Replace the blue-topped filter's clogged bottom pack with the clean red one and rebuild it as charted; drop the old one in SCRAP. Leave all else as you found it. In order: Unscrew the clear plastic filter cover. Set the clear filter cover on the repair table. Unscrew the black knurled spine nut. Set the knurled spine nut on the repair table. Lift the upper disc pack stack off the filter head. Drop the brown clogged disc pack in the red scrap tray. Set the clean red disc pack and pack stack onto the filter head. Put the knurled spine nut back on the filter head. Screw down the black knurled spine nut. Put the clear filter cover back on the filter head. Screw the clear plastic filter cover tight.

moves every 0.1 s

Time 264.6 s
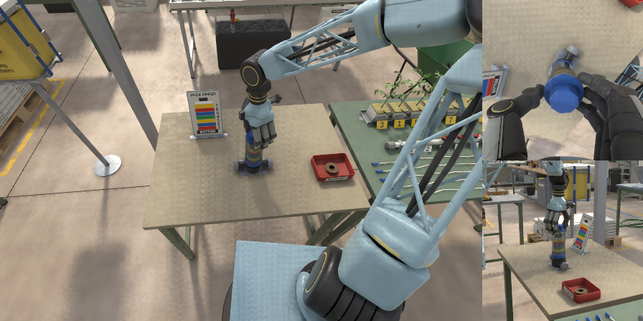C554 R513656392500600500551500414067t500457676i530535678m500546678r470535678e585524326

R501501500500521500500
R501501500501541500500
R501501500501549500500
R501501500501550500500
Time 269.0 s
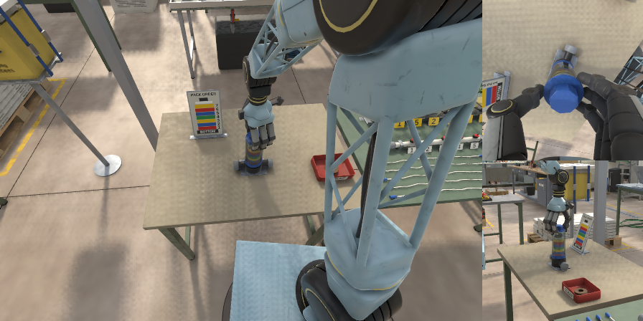C554 R514657392500600500540500408066t500456676i530534678m500546678r470534677e532512307

R501500501501509501500
R501501501500509500500e493501498
R501500501500509500500e485502496
R501500501501505500500
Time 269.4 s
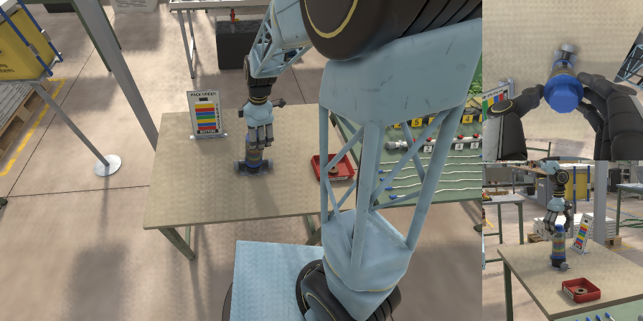C554 R514657392500600500527500404067t500456676i530534678m500546678r470535678e529512306

hold
R501500501501500500500
hold
Rt500518497i500492498m500486498r500493499
Rt500507499i500497499m500495499r500498499
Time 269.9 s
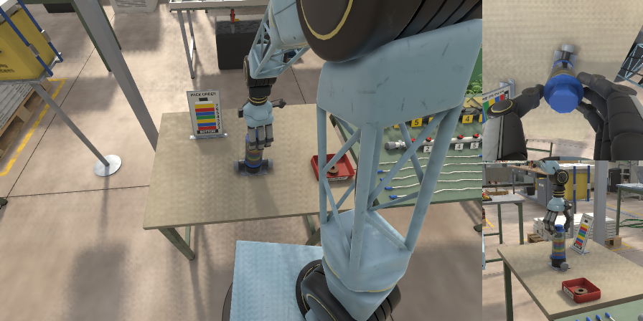C554 R514657392500600500526500403067t500456676i530535678m500546678r470535678e528512305

Rt500499500i500501500m500501500r500501500e494501499
R501501501500499500500
Rt500499500e494501499
Rt500499500i500501500m500500501r500501500
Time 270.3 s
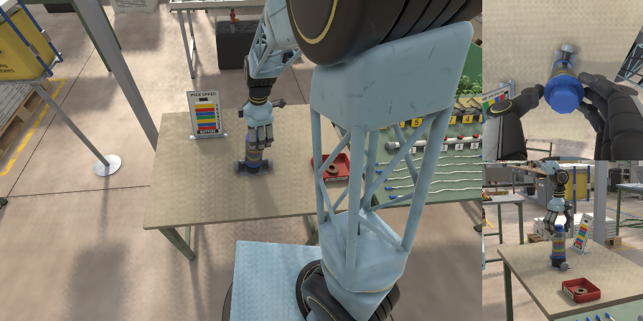C554 R514657392500600500526500404071t500454676i530536678m500548678r470537678e525513305

Rt500497500i500502500m500502500r500502500
R501500500t500493500i500509500m500506500r500508500
R501500500500497500500t500492500i500517500m500509499r500516500
R500500500500483500500t500495500i500513500m500506500r500517500
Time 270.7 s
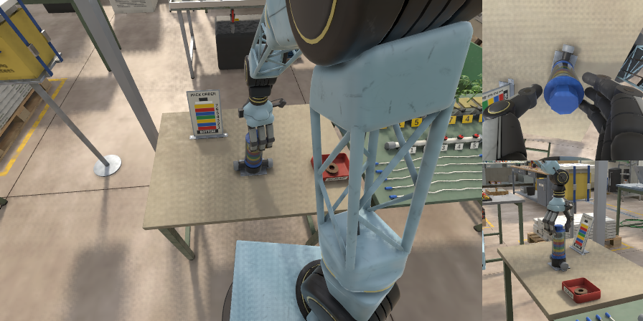C554 R514657392500600500531500405083t500448676i530547678m500555678r470547678e525513305

R500500500500466500500i500507500m500501500r500508500
R500500499500457500500i500501500m500498500r500501500
R500500499500455500500m500497500
R500500500500456500500m500497500r500498500
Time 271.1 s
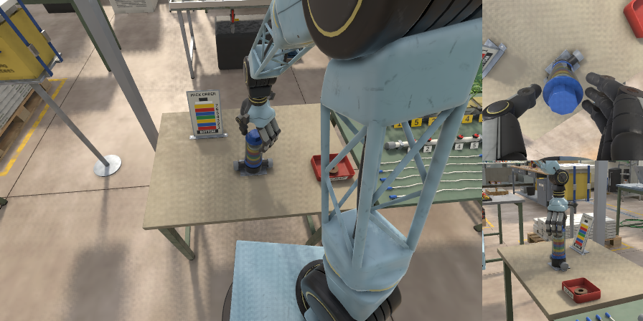C554 R514657392500600500582500443083t500447676i530551678m500554678r470552678e529512306

R500500500500456500500m500497500
R500500499500455501500m500497500
R500500499500456501500
R500500500500457500500
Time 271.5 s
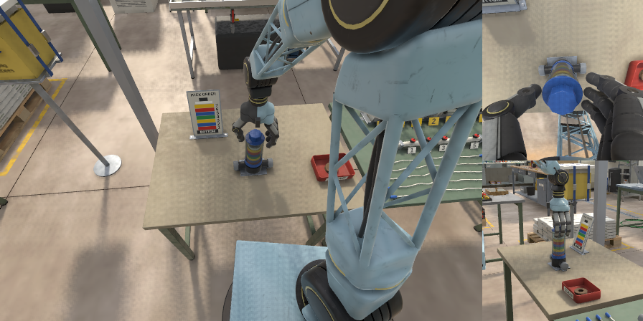C554 R514657391500600501600500507080t500447676i530551678m500551678r470551678e534512307

R500500500499457500500
R500500500499458500500
R501500500500458500500
R500500499500457500500
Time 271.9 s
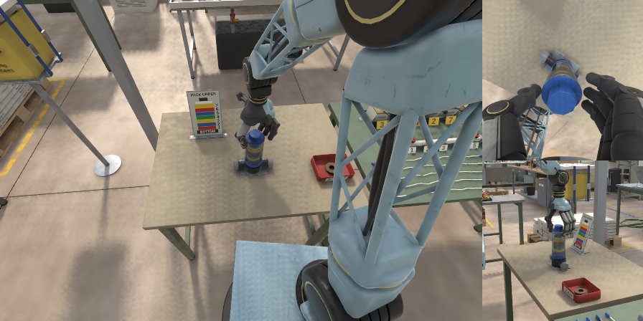C554 R514657391500600500575500566080t500447676i530551678m500551678r470551678e537512308

R500500499500457500500
R500501500500458500500
R501500500499458500500
R501500500499457500500
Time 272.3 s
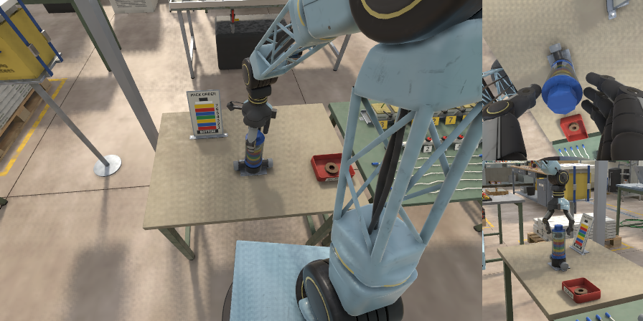C554 R514657391500600500519500598080t500447676i530551678m500551678r470551678e541512309

R500500500500457500500
R500500499500456500500
R500500499499456500500
R501501500499456500500
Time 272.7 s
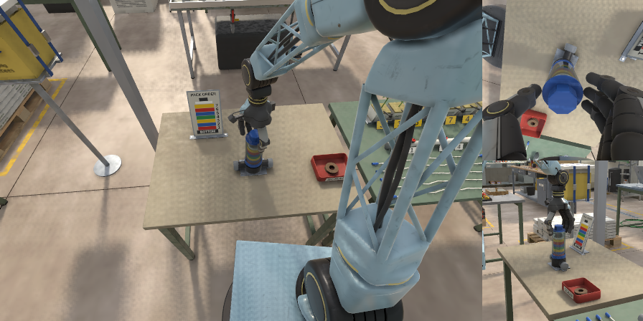C554 R514657391501600500454500589080t500447676i530551678m500551678r470551678e545512310

R500501501500456501500e514501505
R500500500500456501500
R501500500500456500500
R500500500500455500500
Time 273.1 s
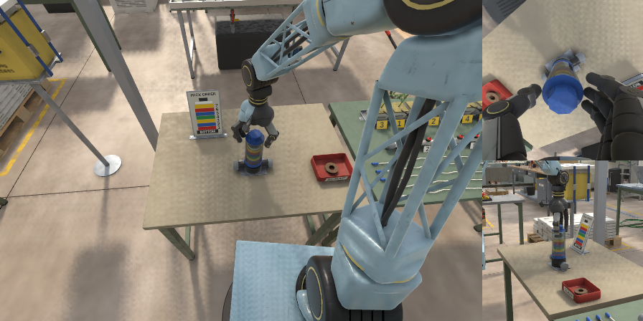C554 R514658391500600501408500540080t500447676i530551678m500551678r470551678e550512312

R500500500499455500500
R500500500499456500500
R500501500500456500500
R500500500500456500500
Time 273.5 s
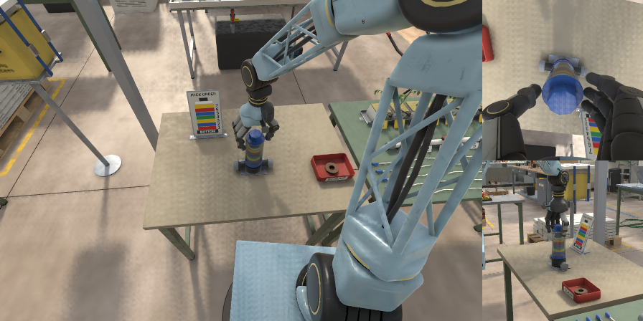C554 R514658391500600500404500473080t500447676i530551678m500551678r470551678e555513314

R500500500500456500500
R500500500500456500500
R500500499500455500500
R500500500500454500500
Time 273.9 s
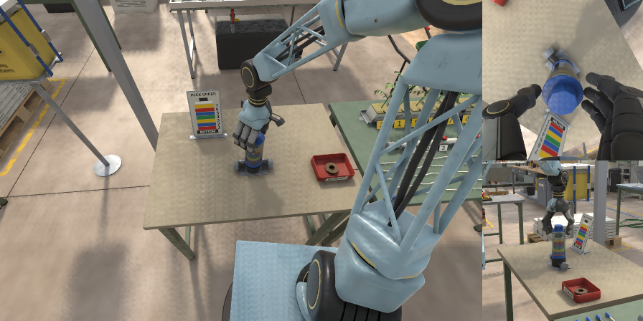C554 R514658391500600500443501418080t500447676i530551678m500551678r470551678e561514316

R500501500499454500500
R500501500499454500500
R500500500500454501500
R500500500500454501500
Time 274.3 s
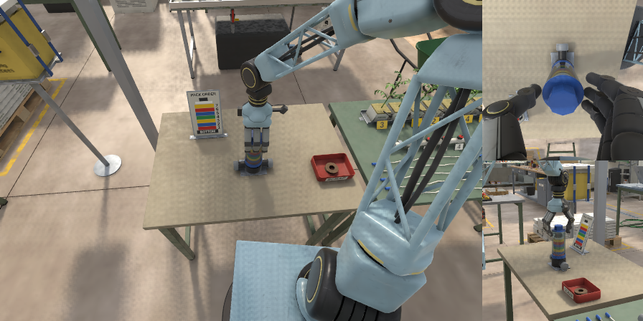C554 R514658391500600500510500401080t500447676i530551678m500551678r470551678e568517319

R500500500500454500500
R500500500500462500500
R500500500500481500500
hold
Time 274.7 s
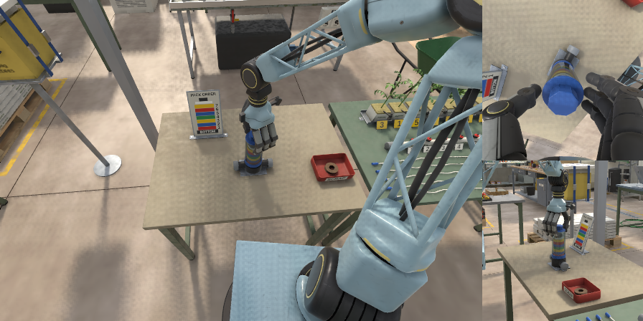C554 R513658391500600500552500414080t500447676i530551678m500551678r470551678e574519322

hold
hold
Rt500503500i500497500m500497500r500497500e504502501
Rt500507500i500493500m500493500r500493500
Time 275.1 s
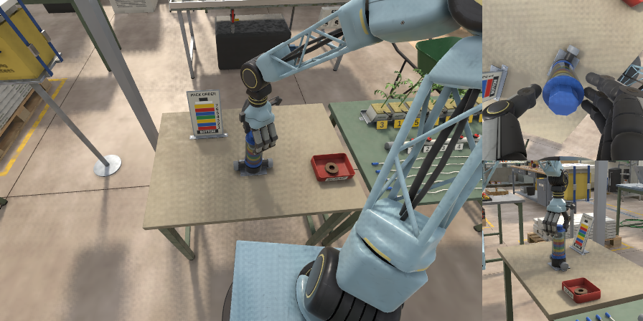C554 R514658391500600500551500414078t500448676i530550678m500550678r470550678e575519322

Rt500510500i500490500m500490500r500490500
Rt500512500i500489500m500489500r500489500
Rt500507500i500488500m500501500r500488500
Rt500499500i500488500r500488500
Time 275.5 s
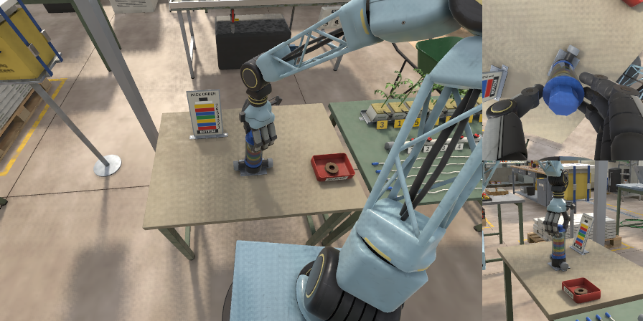C554 R513658391500600500551500414070t500454676i530537678m500547679r470537678e575519322

Rt500501499i500499500m500499499r500498500
Rt500509499i500500499m500493499
Rt500519497i500497499m500490499r500497499
R500500500500503500500t500525495i500492498m500487499r500492498
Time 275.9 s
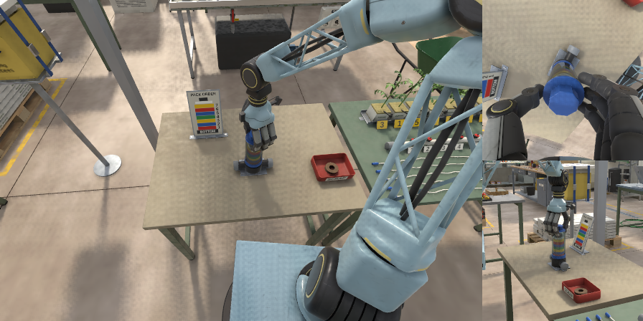C554 R513658391500600500550500414068t500456676i530536678m500547678r470536678e575519322

R500500499500520500500t500523495i500491498r500491498
R501500498500538500500t500523495i500490498m500485498r500490498
R501500498500546500500
R500500498500547500500r500491498
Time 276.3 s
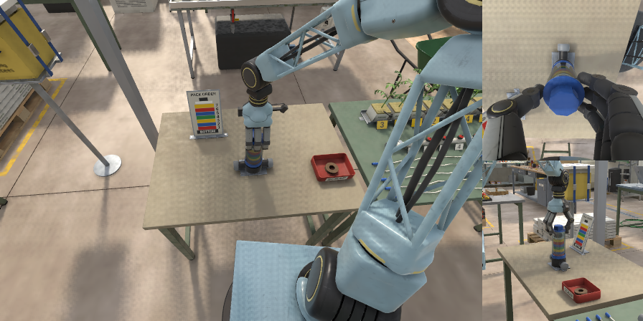C554 R514658391500600500498500400067t500456676i530535677m500546678r470535678e570517320

R500500498500547500500
R500500498500547500500
R499500498500547500500
R499500498500546500500
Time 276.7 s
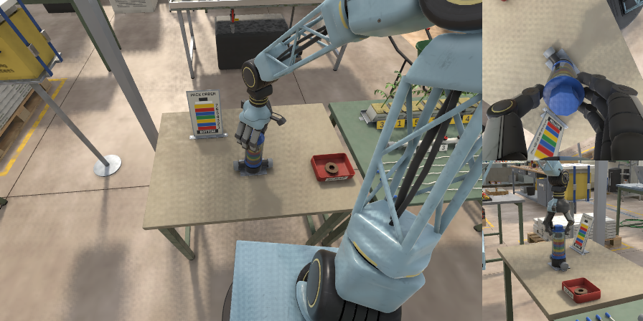C554 R514658391500600500433500425067t500456676i530535677m500546678r470535678e562515317

R499500498500546499500
R498500498500546499500
R498500498500545500500
R498500499500545500500
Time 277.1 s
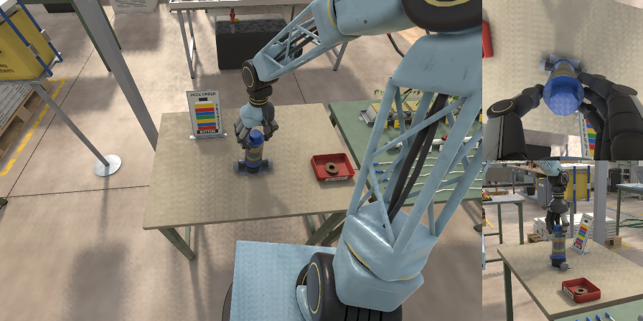C554 R514658391500600500401500484067t500456676i530535677m500546678r470535677e556513314

R498500499500545500500
R498500499501545500500
R498500500501545500500
R497500500500545500500
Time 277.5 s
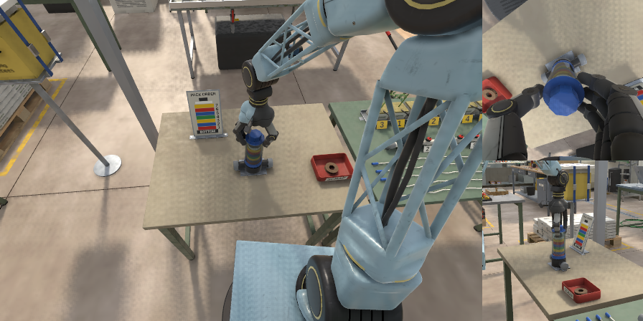C554 R514658391500600500413500550067t500456676i530535677m500546678r470535677e551513312

R498500500500546500500
R498500501500546500500
R498500501500545500500
R498500501500545500500
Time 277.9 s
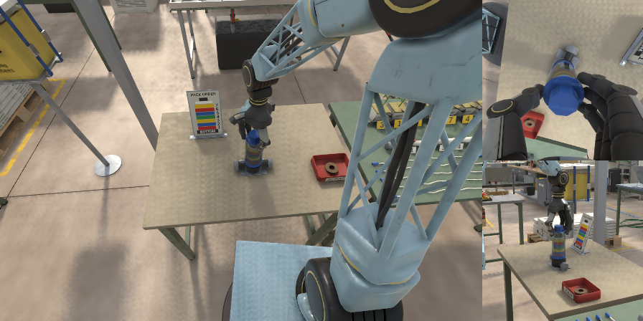C554 R514658391500600500464500593067t500456676i530535677m500546678r470535677e546512311

R498500501501545499500
R499500502500545499500
R499500502500545500500
R499500502501545500500
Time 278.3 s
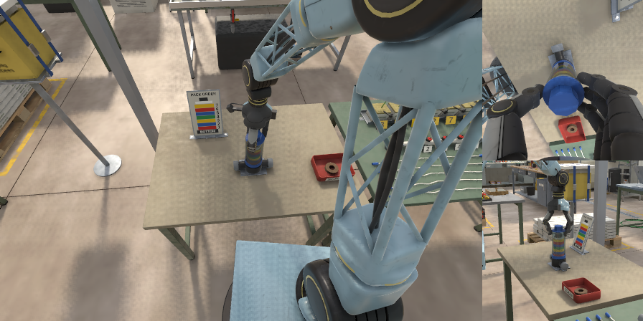C554 R513658391500600500531500595067t500456676i530535677m500546678r470535677e542512310

R500500502501545500500
R500501502500546500500
R500501502500546500500
R501501502500545499500
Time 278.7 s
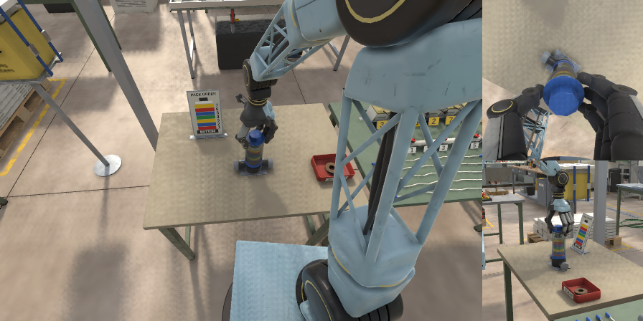C554 R513659391500600500584500554067t500456676i530535677m500546678r470535677e538512309

R501501502500545499500
R502501501501546500500
R502501501501546500500
R502501501500545499500
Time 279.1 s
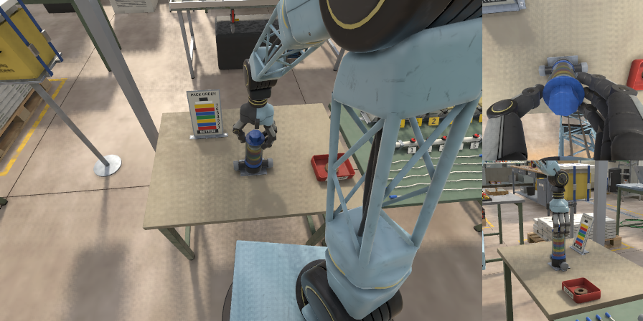C554 R513659391500600500599500489067t500456676i530535677m500546678r470535677e534512308

R502501501500545499500
R502501500500545500500
R503501500500545500500
R503501500500546499500
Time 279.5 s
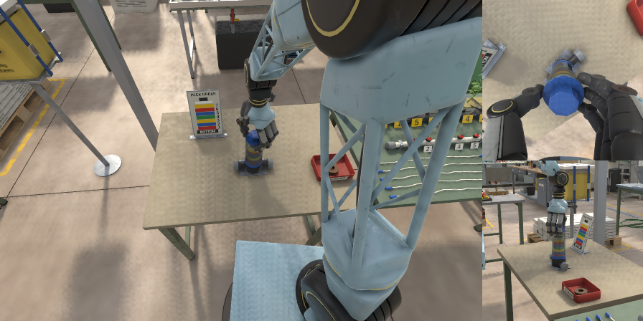C554 R513659391499600500570500429067t500456676i530535677m500546678r470535677e529513306

R502501499500546499500
R502501499500543500500
R502501499500528500500
hold
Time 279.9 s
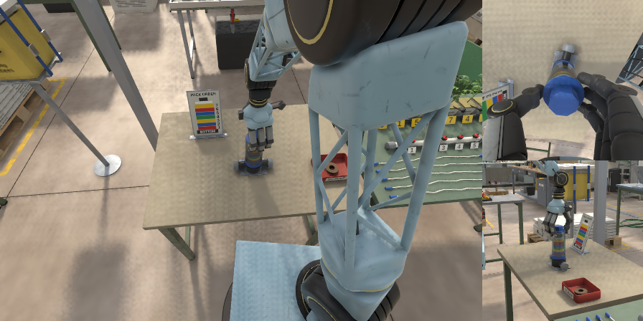C554 R514659391500600500527500404067t500456676i530535677m500546678r470535677e525513305

hold
R502500499500501500500
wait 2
Rt500519496i500494499m500489499r500493499
Rt500507499i500498500m500496500r500497500
Rt500499500i500501500m500501500r500501500
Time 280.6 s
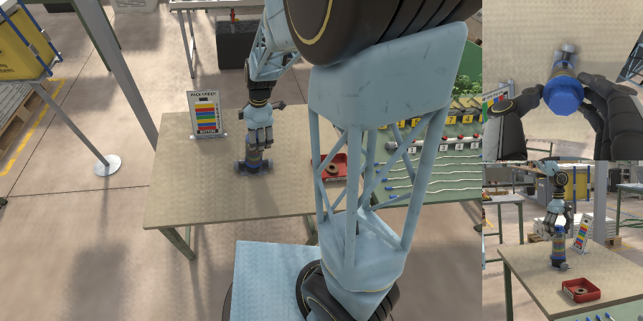C554 R514659391500600500526500404068t500455676i530535678m500546678r470535678e525513305

Re494501499
Ri500501500m500501500r500501500
Rt500500499i500501500m500501500r500501500
Rt500498500i500503500m500503500r500503500
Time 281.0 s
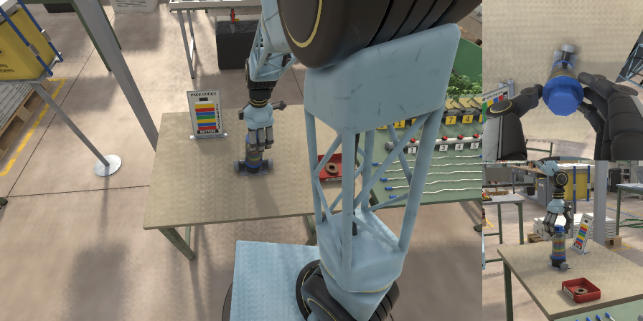C554 R514659391500600500526500404071t500453676i530536677m500548678r470536678e524513305

R501500499500496500500t500495500i500509500m500506500r500510500e504499502
R500500500500481500500t500492500i500514500m500508500r500516500e509499503
R500500500500465500500t500492500m500505500r500512500
R500500500500457500500t500497500m500501500r500506500
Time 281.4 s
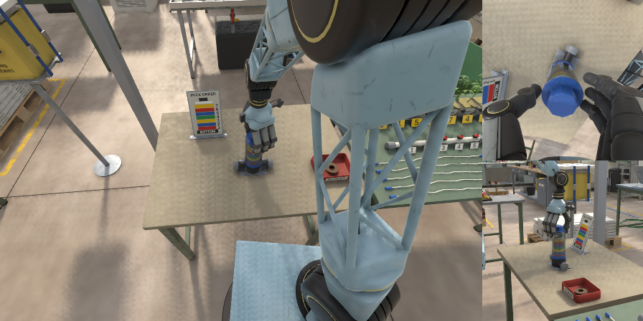C554 R514659391500600500552500415085t500446676i530548678m500554678r470549678e526513306

R500500500500455500500t500501500
R500500500500455500500m500498500
R500500500500456500500m500497500
R500500500500456500500m500497500
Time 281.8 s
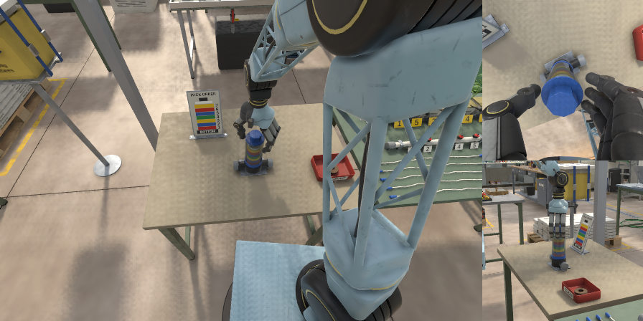C554 R514659391500600500594500467083t500447676i530550677m500553678r470550678e531512307

R500500500499456500500
R500499500499456500500
R500500500500455500500
R500500499500455500500
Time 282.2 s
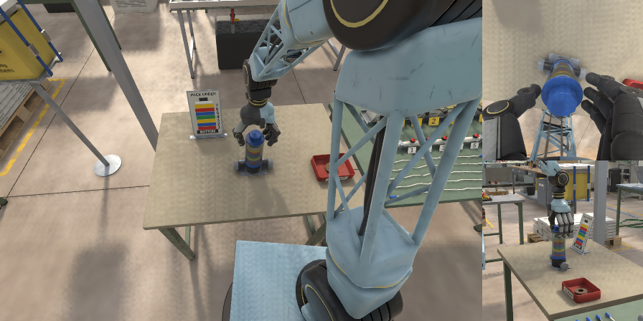C554 R514659391500600500594500534081t500447676i530550677m500551678r470550678e535512308

R500500500500456500500
R500499500500456501500
R500499500499456501500
R500500500499456500500
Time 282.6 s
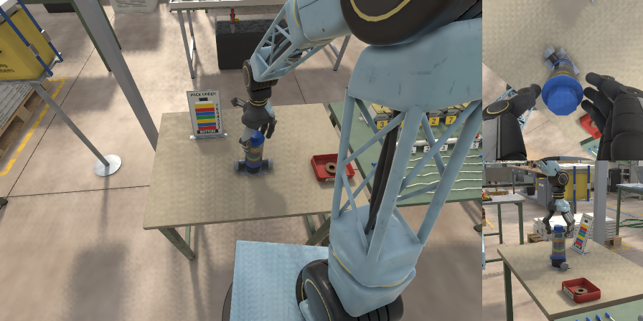C554 R514659391500600500552500586081t500447676i530550677m500551678r470550678e539512310

R500501500500456500500
R500500499500455500500
R500499499500455500500
R500500500500456500500
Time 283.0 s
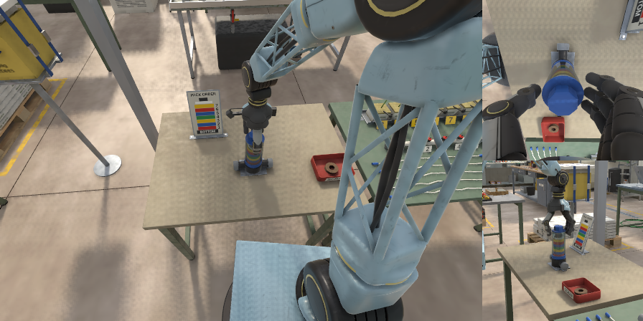C554 R513659391500600500486500599081t500447676i530550677m500551678r470550678e543512311

R500500500499456500500
R500500500499456500500
R500500501500456501500
R500500500500456501500
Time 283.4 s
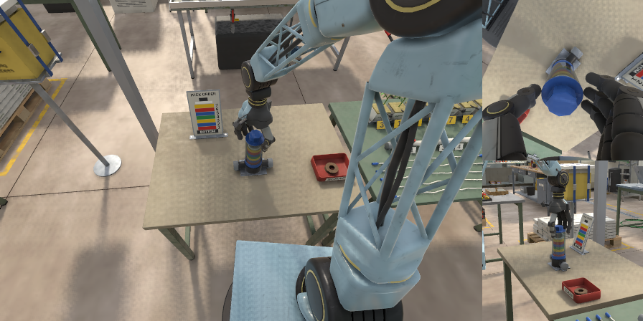C554 R513659391500600500427500568081t500447676i530550677m500551678r470550678e548512312

R501500500500455500500
R500500500500455500500
R500500500499456500500
R500500500499456500500
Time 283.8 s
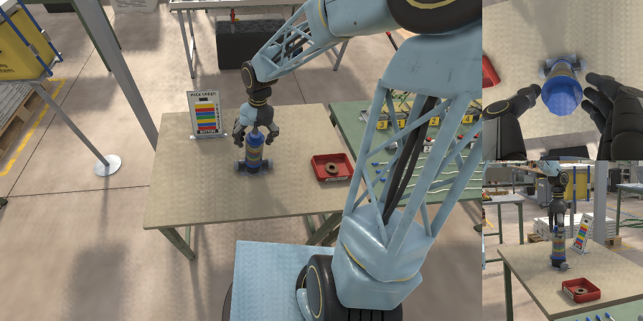C554 R513659391500600500400500507081t500447676i530550677m500551678r470550678e553513314

R500500500500456500500
R500500500500456500500
R500500500500456500500
R500500500500455500500
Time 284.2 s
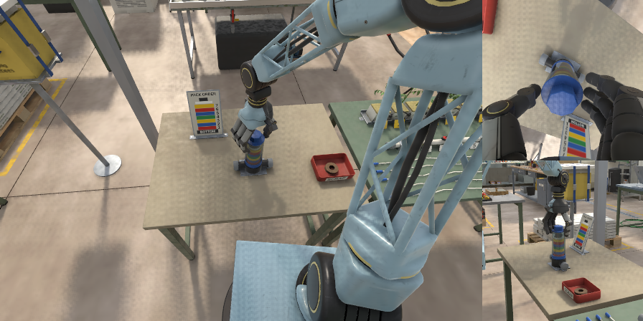C554 R513659391500600500418500443081t500447676i530550677m500551678r470550678e558514316

R500500499500455501500
R500499500500454501500
R500500500500454500500
R500500500500454500500
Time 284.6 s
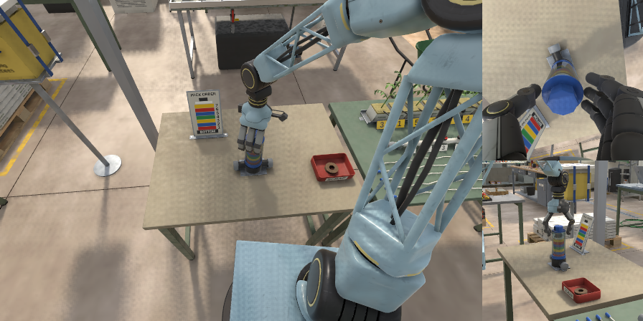C554 R513659391500600500475500403081t500447676i530550677m500551678r470550678e564516318

R500500500500454500500
R500500500500454500500
R500500500499456500500
R500500500500471500500
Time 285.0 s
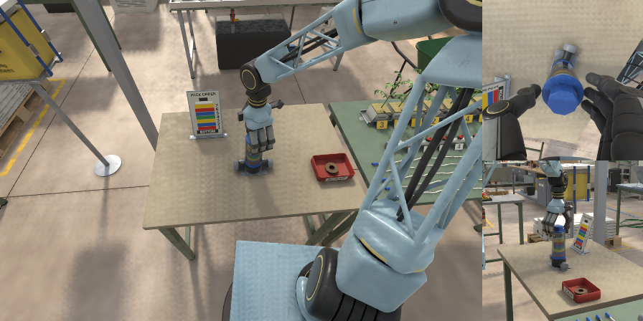C554 R513659391500600500543500410081t500447676i530550677m500551678r470550678e573519321

hold
R499500499500499500500
hold
Rt500501500i500498501m500499500r500499500
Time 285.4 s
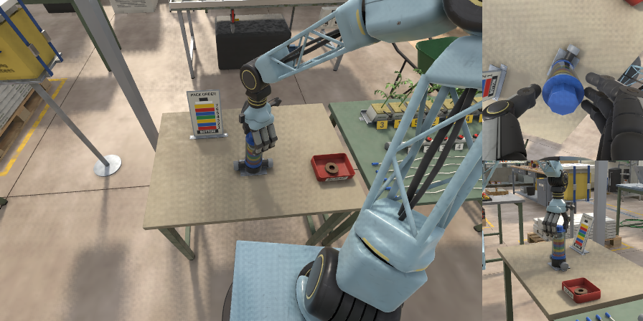C554 R513659391500600500551500414081t500447676i530550677m500551678r470550678e574519322

Rt500505500i500495501m500495500r500495500e506502503
Rt500508500i500492500m500492500r500492500
Rt500511500i500490500m500489500r500489500e509504504
Rt500512500i500489500m500499500r500488500
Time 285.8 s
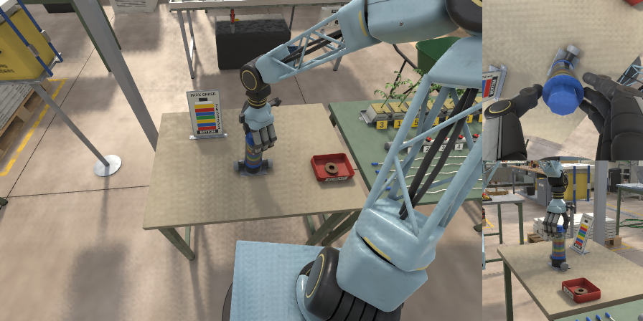C554 R513659391500600500551500414070t500452676i530543678m500546678r470543678e576520323

Rt500499500i500488500m500501500r500488500e509505504
Ri500488500r500488500
Rt500507498i500499499m500494499r500500499e509505504
Rt500518497i500497499m500490499r500499499
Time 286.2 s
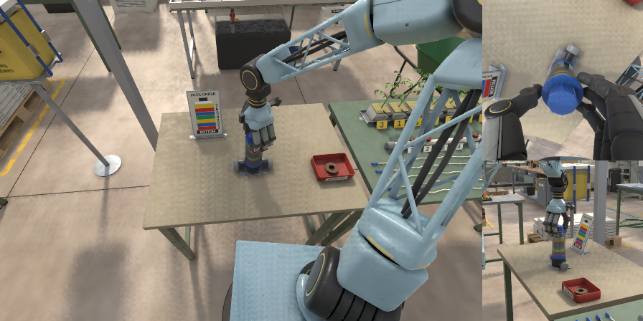C554 R513658391500600500551500414071t500452676i530535679m500547678r470533678e580522325

Rt500526494i500494497m500488498r500496498
R500500500500502500500t500524495i500492498r500493499
R501500499500518500500t500524495i500490498m500486498r500491498
R501500499500537500500
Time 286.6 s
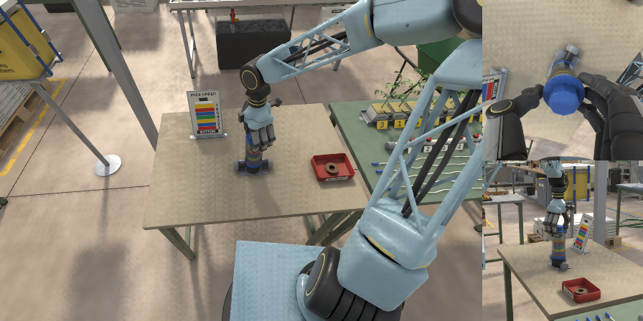C554 R513659391500600500541500409068t500455675i530536678m500547678r470534677e578522324

R500500499500547500500
R500500499500549500500
R500500499500549500500
R500500499500548500500
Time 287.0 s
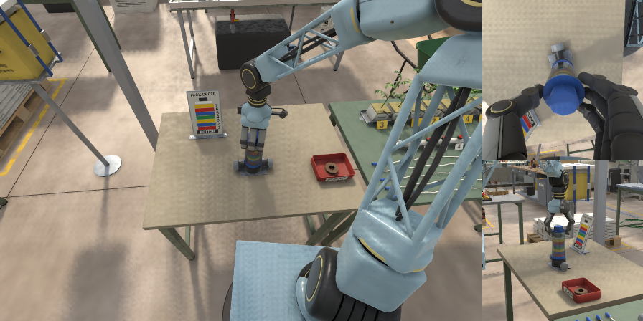C554 R513659391500600500471499404068t500455675i530536678m500546678r470534677e569518321

R500500499500547500500
R499500499500547499500
R499500499500547499500
R499500499501547500500
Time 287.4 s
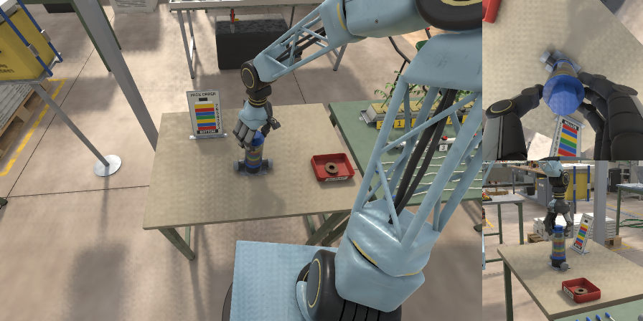C554 R514659392500600499416500446068t500455675i530536678m500546678r470534677e562515318

R498500499501546500500
R498500499500546500500
R498500500500547500500
R498500500500547499500
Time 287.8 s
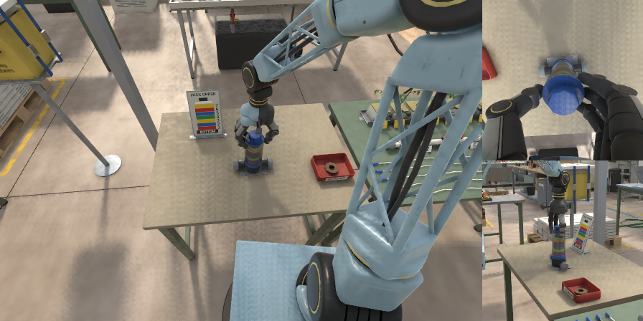C554 R514659391500600500401500513068t500455676i530536678m500546678r470534677e555514315

R498500500500546499500
R498500501501545500500
R498500501501544500500r500494499
R498500501500544500500
